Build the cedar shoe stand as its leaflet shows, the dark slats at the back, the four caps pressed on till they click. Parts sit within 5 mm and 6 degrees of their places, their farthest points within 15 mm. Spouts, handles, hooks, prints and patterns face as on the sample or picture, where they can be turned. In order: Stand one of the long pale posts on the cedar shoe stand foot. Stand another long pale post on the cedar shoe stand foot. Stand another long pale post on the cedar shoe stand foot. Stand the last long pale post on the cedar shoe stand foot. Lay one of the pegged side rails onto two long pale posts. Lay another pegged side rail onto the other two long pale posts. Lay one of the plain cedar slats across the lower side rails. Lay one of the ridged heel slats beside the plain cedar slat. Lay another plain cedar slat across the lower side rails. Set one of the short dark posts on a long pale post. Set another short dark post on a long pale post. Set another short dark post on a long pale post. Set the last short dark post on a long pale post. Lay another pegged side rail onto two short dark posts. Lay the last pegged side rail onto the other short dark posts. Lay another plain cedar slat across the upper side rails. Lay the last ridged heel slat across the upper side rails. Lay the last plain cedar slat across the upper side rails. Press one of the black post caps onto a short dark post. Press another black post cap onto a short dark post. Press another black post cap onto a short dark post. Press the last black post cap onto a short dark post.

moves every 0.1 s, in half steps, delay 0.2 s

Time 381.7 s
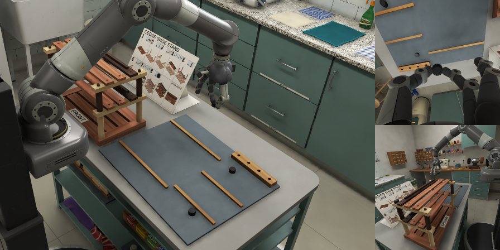C536 R540708586501600500458500591021t500476675i530594676m500521677r470597676e467598533

R413460539
R412466541500502502500
R410472543500504502500
R408476544
R406478542500502500500
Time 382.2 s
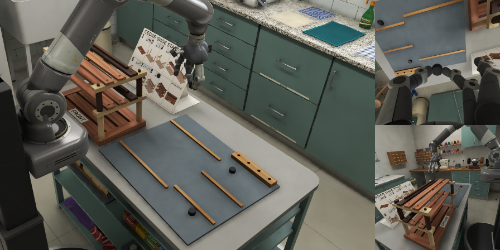C536 R514695598500600499460501592021t500476675i530594676m500521677r470597676e449586534

R406482542500504500500
R406486544
R408488544500502502500
R408492542500502502500
R406494544500502500500
